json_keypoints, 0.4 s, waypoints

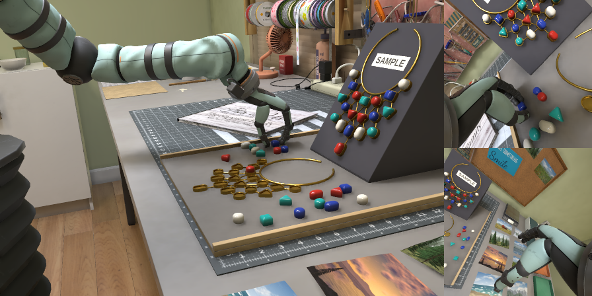R 463 55 325, 0 0 -100, 100 0 0, 81, tips 13 -10 103, 18 89 104, 3 90 105. L 487 467 22, 0 0 -100, -92 -40 0, 19, tips 13 -24 104, 18 -55 105, 3 -56 105. Camera 485 -395 286, -11 95 -30, 99 10 -7
{"right": {"points": [463.4, 55.3, 445.3, 412.9, 55.2, 325.4, 513.5, 55.2, 325.2], "thumb": [12.6, -10.3, 103.3], "index": [17.8, 89.0, 104.3], "middle": [3.4, 89.6, 105.3]}, "left": {"points": [486.5, 466.8, 141.8, 468.7, 459.3, 21.8, 504.4, 474.8, 21.9], "thumb": [12.6, -23.9, 104.0], "index": [17.8, -54.7, 104.9], "middle": [3.3, -56.1, 105.2]}}

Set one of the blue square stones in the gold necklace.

{"right": {"points": [464.3, 55.9, 444.9, 413.8, 55.8, 325.0, 514.4, 55.9, 324.9]}, "left": {"points": [487.3, 467.1, 142.6, 468.3, 459.0, 22.6, 506.5, 475.6, 22.7], "thumb": [13.2, -22.0, 104.5], "index": [17.8, -56.2, 104.9], "middle": [3.3, -56.6, 105.1]}}
